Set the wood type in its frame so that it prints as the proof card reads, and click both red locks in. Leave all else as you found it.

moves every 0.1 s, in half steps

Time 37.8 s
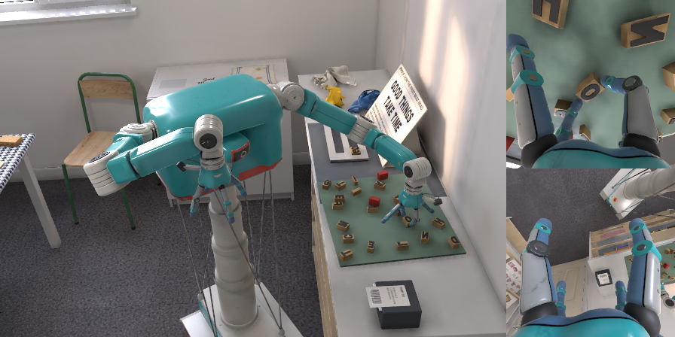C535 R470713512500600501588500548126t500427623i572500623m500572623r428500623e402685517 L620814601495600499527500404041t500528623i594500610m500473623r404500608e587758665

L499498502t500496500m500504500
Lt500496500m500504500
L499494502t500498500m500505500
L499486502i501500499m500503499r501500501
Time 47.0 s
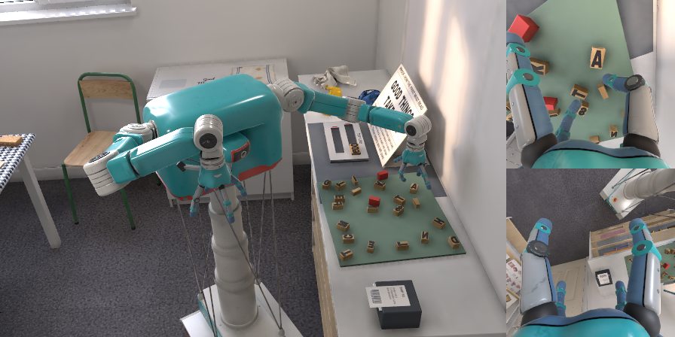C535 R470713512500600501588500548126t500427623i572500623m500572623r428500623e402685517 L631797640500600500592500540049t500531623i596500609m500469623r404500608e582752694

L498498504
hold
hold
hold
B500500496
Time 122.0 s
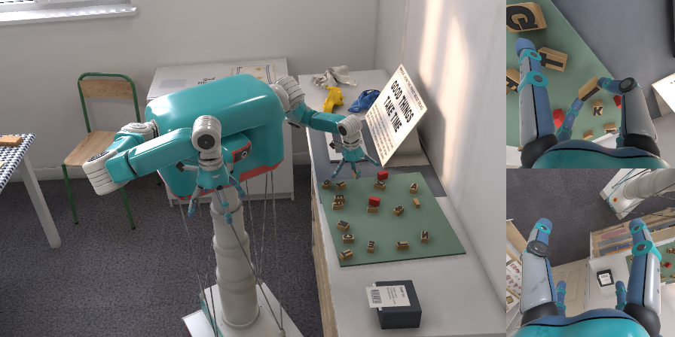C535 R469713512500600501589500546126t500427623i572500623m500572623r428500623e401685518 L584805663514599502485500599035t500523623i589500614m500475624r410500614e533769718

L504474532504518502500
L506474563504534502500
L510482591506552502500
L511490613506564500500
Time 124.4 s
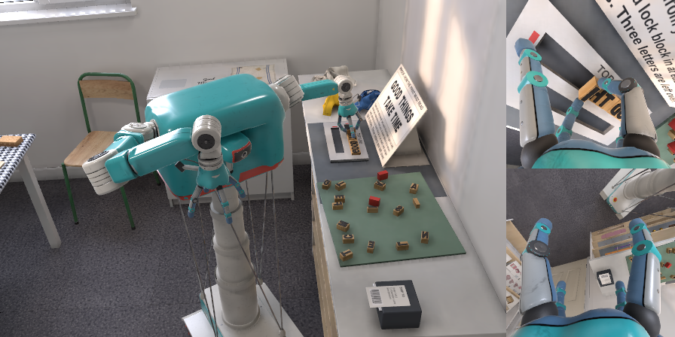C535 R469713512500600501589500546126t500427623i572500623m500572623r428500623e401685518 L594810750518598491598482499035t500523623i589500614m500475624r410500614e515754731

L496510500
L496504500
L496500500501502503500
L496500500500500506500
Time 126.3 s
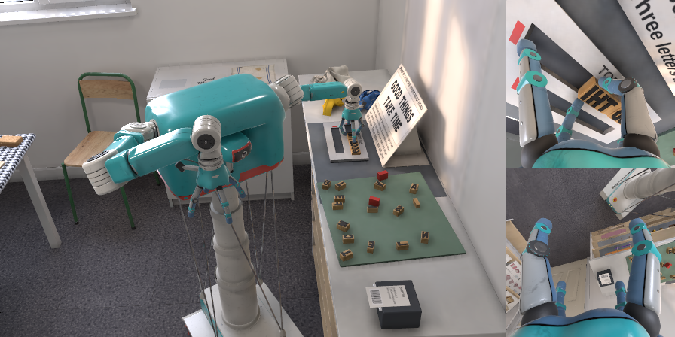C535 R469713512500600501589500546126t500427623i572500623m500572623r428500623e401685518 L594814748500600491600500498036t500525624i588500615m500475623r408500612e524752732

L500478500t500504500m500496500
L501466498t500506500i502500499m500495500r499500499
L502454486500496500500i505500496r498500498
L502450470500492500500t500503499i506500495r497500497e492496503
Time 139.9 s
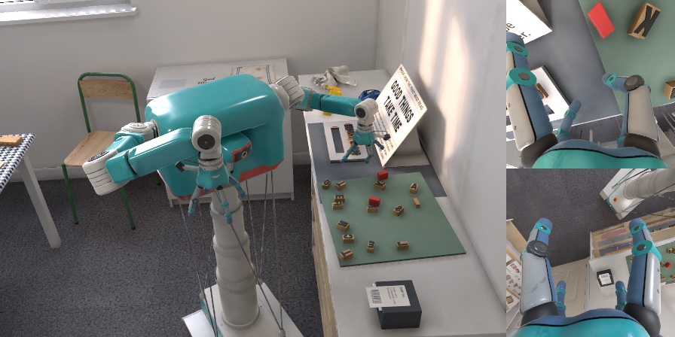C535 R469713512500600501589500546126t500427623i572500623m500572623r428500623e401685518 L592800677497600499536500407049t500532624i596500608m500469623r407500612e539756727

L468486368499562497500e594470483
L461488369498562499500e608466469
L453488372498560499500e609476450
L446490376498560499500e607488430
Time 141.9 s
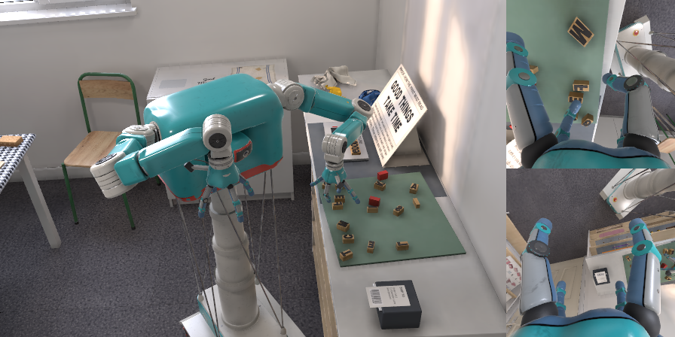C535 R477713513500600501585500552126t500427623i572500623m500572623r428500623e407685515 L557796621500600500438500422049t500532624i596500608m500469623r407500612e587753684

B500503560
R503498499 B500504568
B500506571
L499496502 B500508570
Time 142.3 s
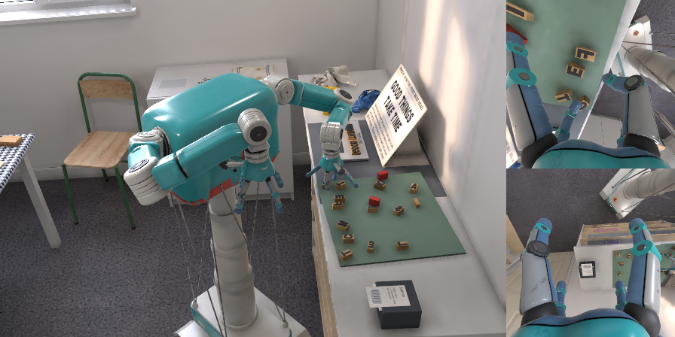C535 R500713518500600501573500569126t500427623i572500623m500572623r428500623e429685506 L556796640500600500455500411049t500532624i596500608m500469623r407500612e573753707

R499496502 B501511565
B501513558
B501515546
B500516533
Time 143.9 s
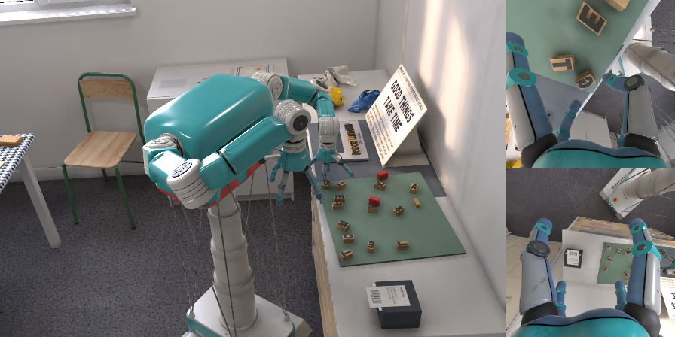C535 R520713526500600501559500581126t500427623i572500623m500572623r428500623e456685501 L555803659496600501473500404049t500532624i596500608m500469623r407500612e552752730

L503534514
L500510504
hold
hold
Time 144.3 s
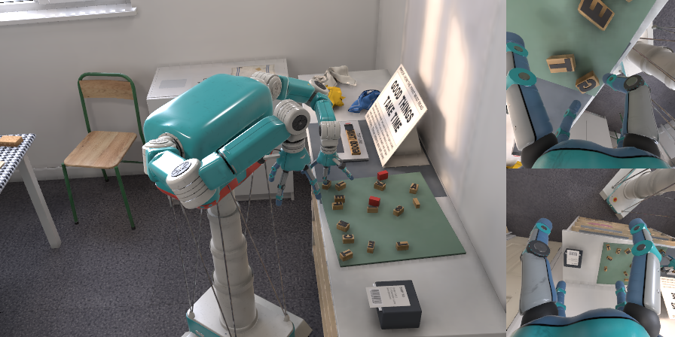C535 R519713526500600501559500581126t500427623i572500623m500572623r428500623e456685501 L555807660495600501473500404049t500532624i596500608m500469623r407500612e550753732

hold
hold
hold
L500508506500520500500
L499520513500538500500
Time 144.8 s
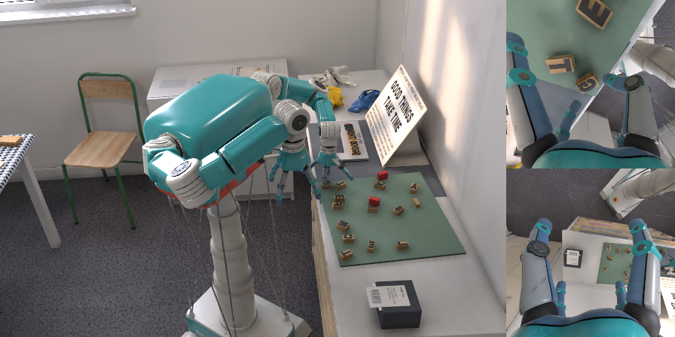C535 R519713526500600501559500581126t500427623i572500623m500572623r428500623e456685501 L555808661495600502467500406049t500532624i596500608m500469623r407500612e550752732

L499528513500534500500
L500528506500520500500t500495499m500504500
L499520502500510500500t500494499
L499510502t500494500m500504500
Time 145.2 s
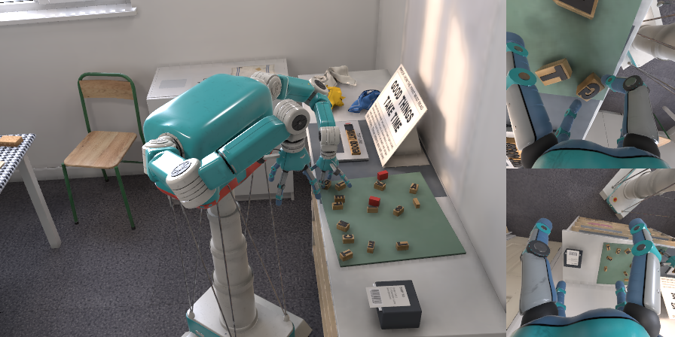C535 R519713526500600501559500581126t500427623i572500623m500572623r428500623e456685501 L556814662495600503451500413043t500528623i596500608m500471623r407500612e550752732

L497502501t500496500m500504500
Lt500496500m500504500
Lt500495500m500504500
Lt500495500m500505500
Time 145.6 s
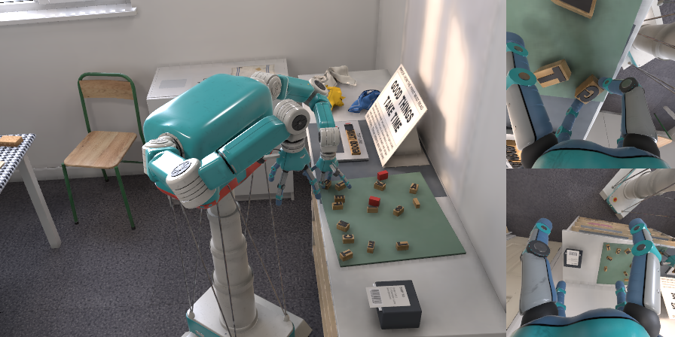C535 R519713526500600501559500581126t500427623i572500623m500572623r428500623e456685501 L555814662495600503450500413036t500524623i596500608m500474623r407500612e549753732

L500486500t500498499i499500501m500503499r497500498
L500476500i497500503r498500499
L499466502m500504498r499500499
L499460502i495500504r501500501
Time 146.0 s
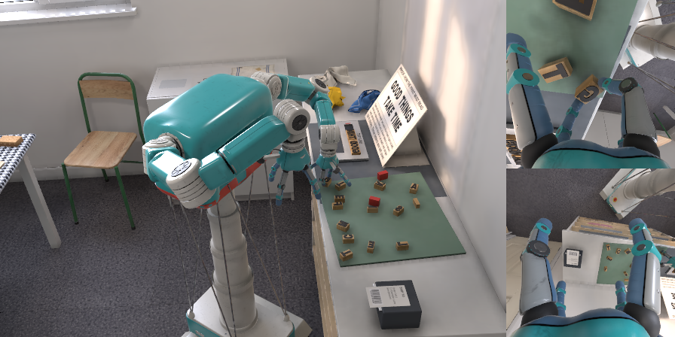C535 R519713526500600501559500581126t500427623i572500623m500572623r428500623e456685501 L555810662495600503450500413035t500524623i595500610m500475623r406500611e550751733

L500466500i498500502m500503499
L500478500
L500486500i498500501
Li500500499
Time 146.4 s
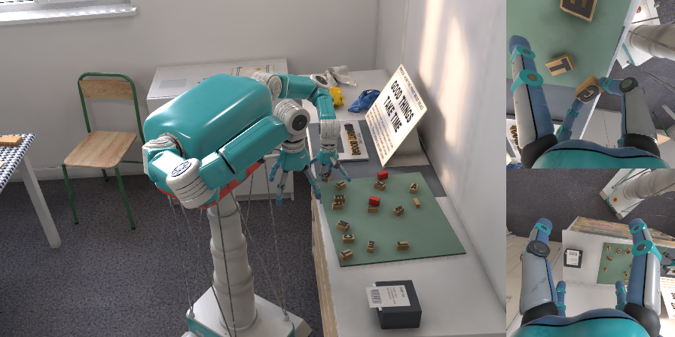C535 R519713526500600501559500581126t500427623i572500623m500572623r428500623e456685501 L556805662495600503450500413035t500524623i592500612m500475623r407500612e552748733

hold
Li499500501
L498496504500498500500
L505486513500492500500i499500501
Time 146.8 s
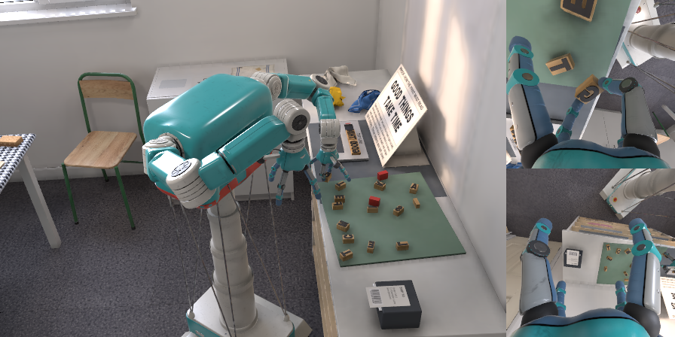C535 R519713526500600501559500581126t500427623i572500623m500572623r428500623e456685501 L556805662495600503451500413035t500524623i591500613m500475623r407500612e552748733

L515476526498484499500i499500501e489474526
L528476548497470501500e475456544
L537484572497456503500
L546492593495444502500
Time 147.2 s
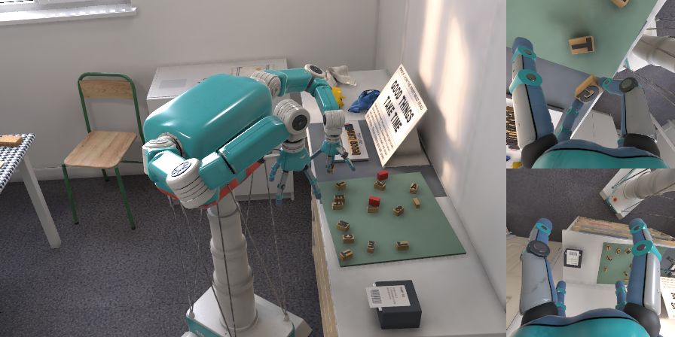C535 R519713526500600501559500581126t500427623i572500623m500572623r428500623e456685501 L561801672494600500471498404035t500524623i590500613m500475623r407500612e547738742

L549496605495436502500
L547496611496432500500e429442555
L544496614494432500500
L540498616494432500500
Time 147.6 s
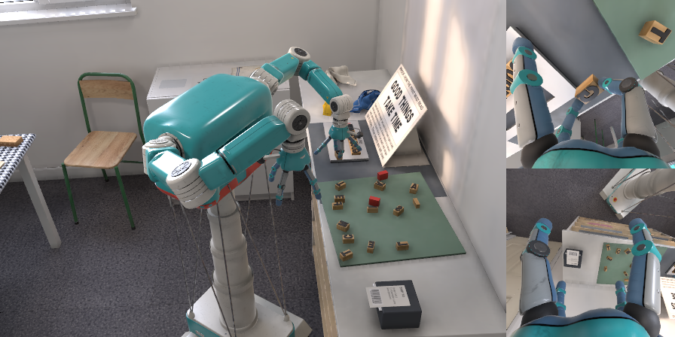C535 R519713526500600501559500581126t500427623i572500623m500572623r428500623e456685501 L572801696495600492522493403035t500524623i590500614m500475623r407500612e532725755

L538498618496432498500
L536498617497432497500
L535496614495434496500
L532496615495434496500
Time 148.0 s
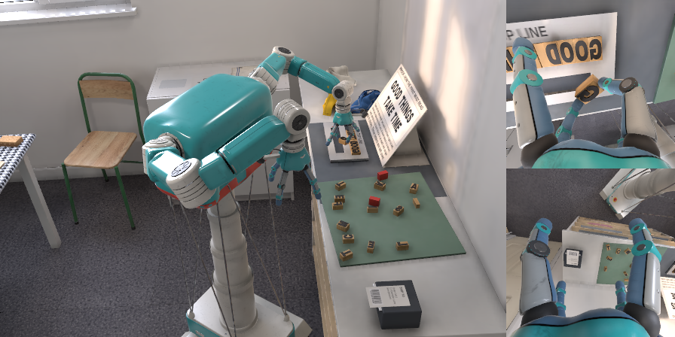C535 R519713526500600501559500581126t500427623i572500623m500572623r428500623e456685501 L581801721503599486567488427035t500524623i590500614m500475623r407500612e517726760

L532498615497432497500
L532504615498432495500
L532510611498434495500
L530516599498440495500
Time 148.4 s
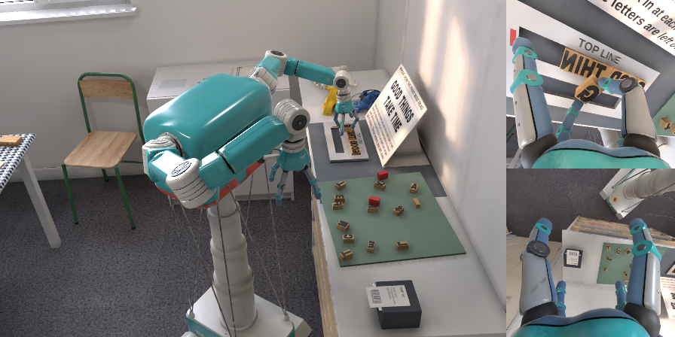C535 R519713526500600501559500581126t500427623i572500623m500572623r428500623e456685501 L589802746513598487594484470035t500524623i590500614m500475623r407500612e512730760

L528522583500450496500
L521520559502464496500
L513512536502478496500
L504504517501490498500
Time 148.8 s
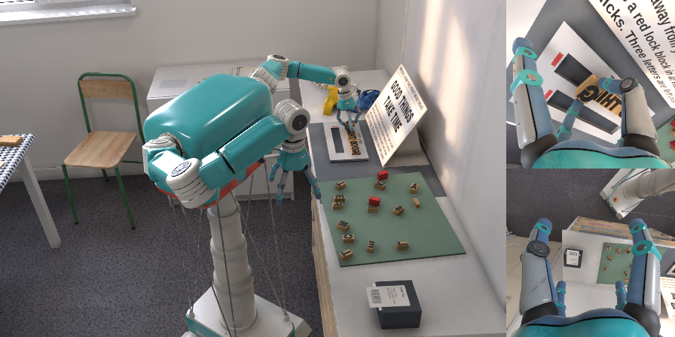C535 R519713526500600501559500581126t500427623i572500623m500572623r428500623e456685501 L594807760518598491598481498035t500524623i590500614m500475623r407500612e514734759

hold
hold
hold
hold
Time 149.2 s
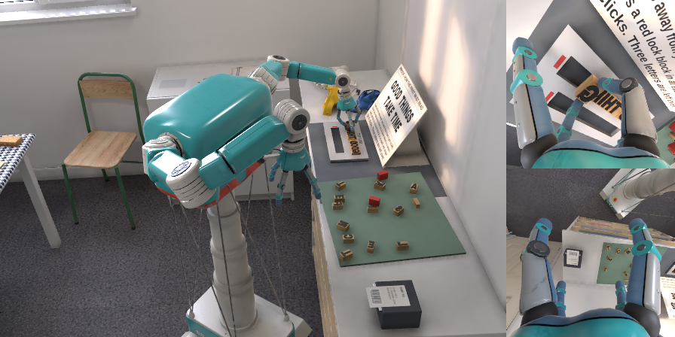C535 R519713526500600501559500581126t500427623i572500623m500572623r428500623e456685501 L594807760519598492598481499035t500524623i590500614m500475623r407500612e514734759

L497506501
L496514500502498501500
L498516499
L498514499
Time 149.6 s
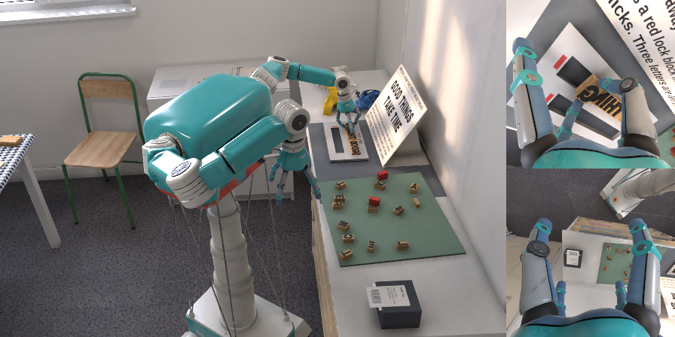C535 R519713526500600501559500581126t500427623i572500623m500572623r428500623e456685501 L593810760519598493598481500035t500524623i590500614m500475623r407500612e514735758

L496510500
L496504500
L496498500499500502500
L496498500500500506500
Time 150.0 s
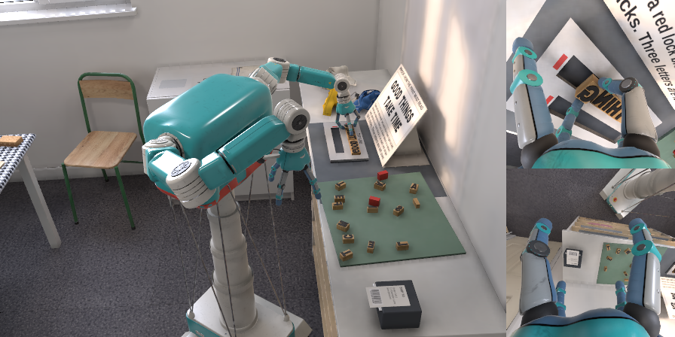C535 R519713526500600501559500581126t500427623i572500623m500572623r428500623e456685501 L593812760518598492598482500035t500524623i590500614m500475623r407500612e514736758

L500502500500500515500
L504506500501500524500m500502499
L505506498501500524500m500501500
L506504496499500517500
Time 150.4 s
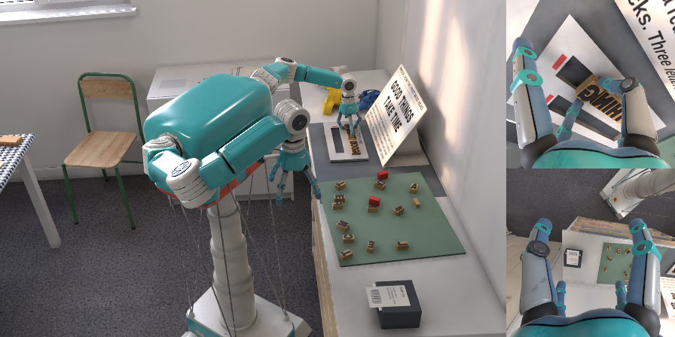C535 R520713526500600501559500581126t500427623i572500623m500572623r428500623e456685501 L593813760504600493600496500035t500525623i590500614m500476623r407500612e523736756

L503500493
L500498489m500502499
L499498493t500497499m500503499
L499500497
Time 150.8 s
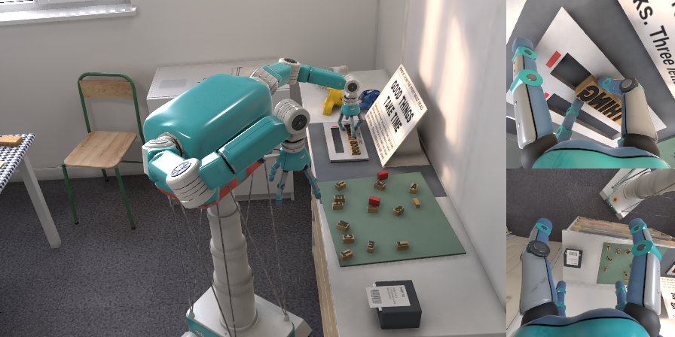C535 R519713526500600501559500581126t500427623i572500623m500572623r428500623e456685501 L594814758500600492600500500035t500524623i590500614m500475623r407500612e525737755

L501502498
hold
hold
hold
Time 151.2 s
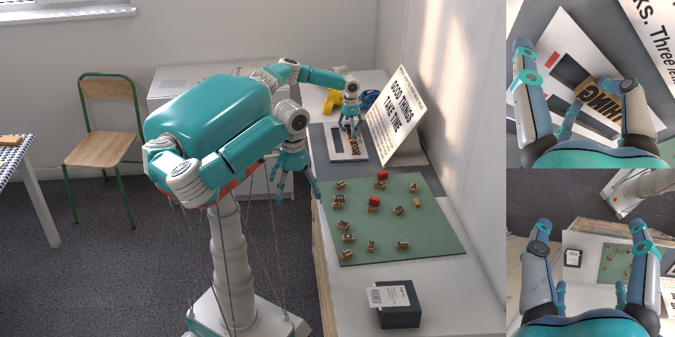C535 R519713526500600501559500581126t500427623i572500623m500572623r428500623e456685501 L594814758500600492600500500035t500524623i590500614m500475623r407500612e525737755

L498496499t500499500m500501500
L498494499500500500500t500501500m500501500
L500494500t500501500m500498500
L499492502t500503500m500497500
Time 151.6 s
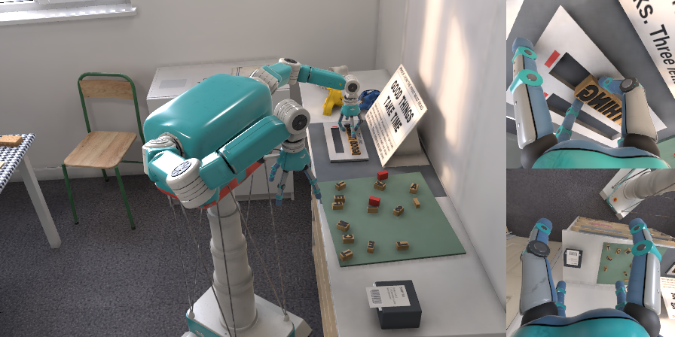C535 R519713526500600501559500581126t500427623i572500623m500572623r428500623e456685501 L594814758500600492600500500037t500525623i590500614m500475623r407500612e525737755

L499478502t500504500m500496500
L501464498t500505500i502500499m500496500r499500499
L502454486500498500500t500504500i504500497r498500498
L503452471502496501500i504500496m500498500r497500498e495478507
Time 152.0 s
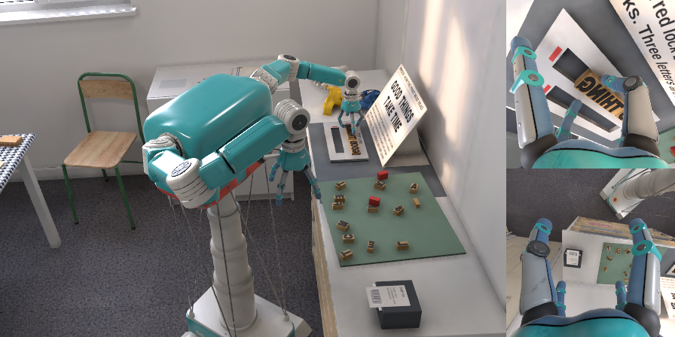C535 R519713526500600501559500581126t500427623i572500623m500572623r428500623e456685501 L594808757500600492600500501046t500530623i592500612m500471623r407500612e524733756

L509460443502492501500i503500497m500498500
L516472416502488501500i503500497r497500497
R500498500 L519484391503484499500
L521494377503482499500i503500497
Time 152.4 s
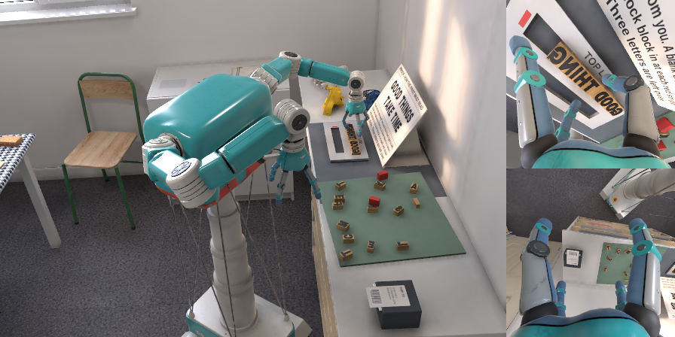C535 R519713526500600501559500581126t500427623i572500623m500572623r428500623e456685501 L597802739501600495600500509048t500531623i592500612m500469623r405500609e527730756

L521498372502482501500r499500499
L521496372502482501500
L521496372502482501500i506500495e560530460
L521496372502482501500e561540452
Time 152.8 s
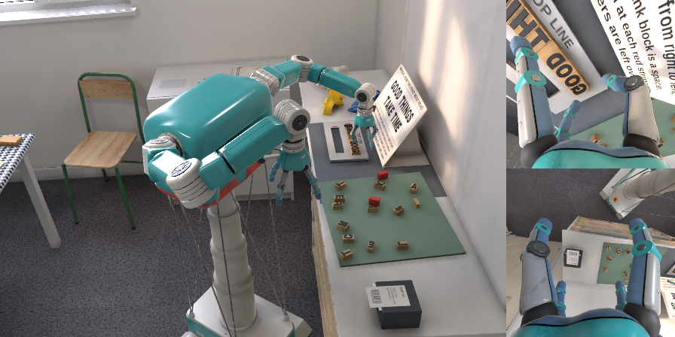C535 R519713526500600501559500581126t500427623i572500623m500572623r428500623e456685501 L601802711501600497597500522049t500531623i592500612m500469623r404500608e539734749

L521498372502482501500e563544442
L521498372502482501500i502500498e563550431
L521496370502482501500
L521496372502482501500
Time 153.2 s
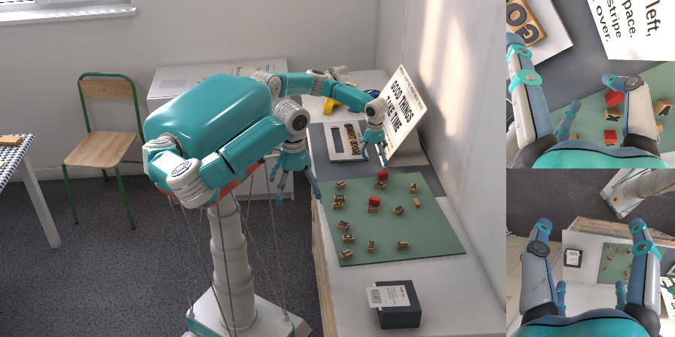C535 R519713526500600501559500581126t500427623i572500623m500572623r428500623e456685501 L606802683500600500593500536049t500531623i596500609m500469623r404500608e554744734

L519494371502482501500
L519496371502482501500i502500498
L521496372502482501500
L519496371502484501500
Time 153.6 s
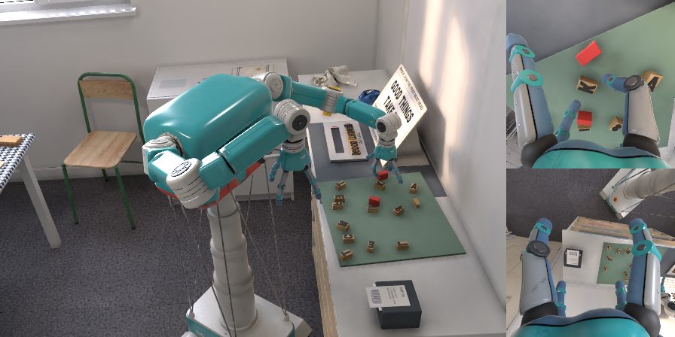C535 R520713526500600501559500581126t500427623i572500623m500572623r428500623e456685501 L610802655499600502587500549049t500531623i595500610m500469623r404500608e566752710

L519496371502484501500
L519498376502482501500
L516504388502484501500
L512512403502488501500
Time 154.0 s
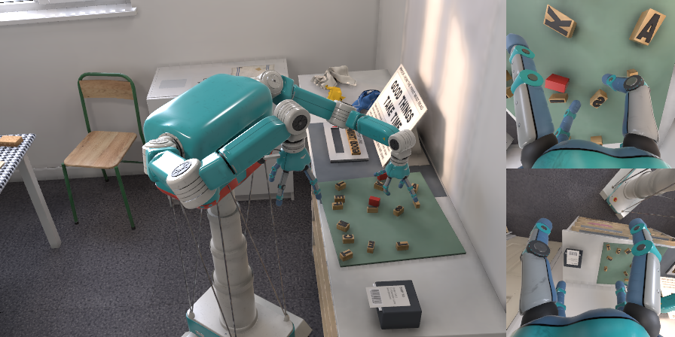C535 R520713526500600501559500581126t500427623i572500623m500572623r428500623e456685501 L615803628497600504581500559049t500531623i595500610m500469623r404500608e572753683

L509518432500490500500
L505516461501494498500
L502508486
L500500496
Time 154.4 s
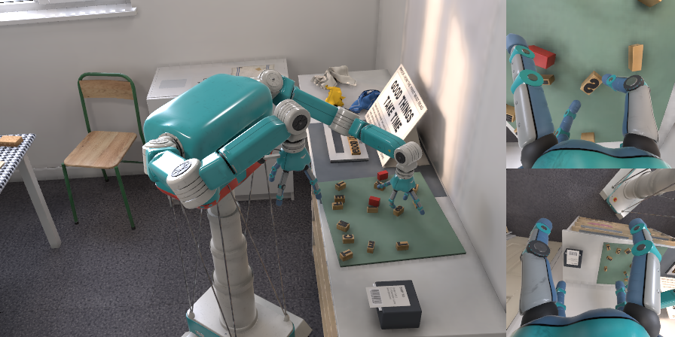C535 R520713526500600501559500581126t500427623i572500623m500572623r428500623e456685501 L616806617497600505578500563049t500531623i595500610m500469623r404500608e572752671

hold
hold
hold
hold
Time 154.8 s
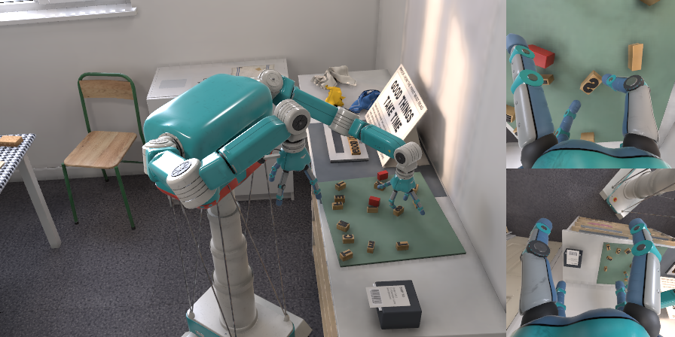C535 R520713526500600501559500581126t500427623i572500623m500572623r428500623e456685501 L617807617497600504578500563049t500531623i595500610m500469623r404500608e572752671

L497498503
hold
hold
L499496502
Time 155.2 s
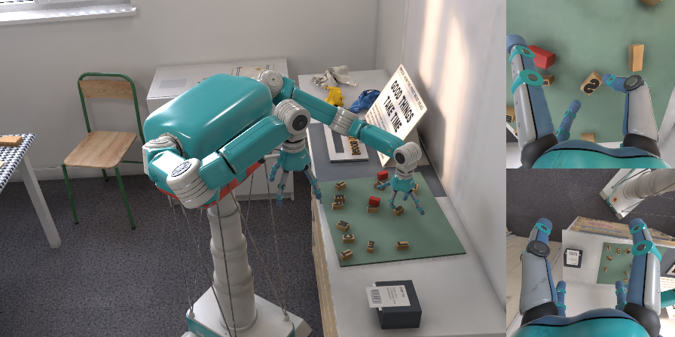C535 R520713526500600501559500581126t500427623i572500623m500572623r428500623e456685501 L616807617497600504578500563049t500531623i595500610m500469623r404500608e572752671

hold
hold
L500508500
L501520498
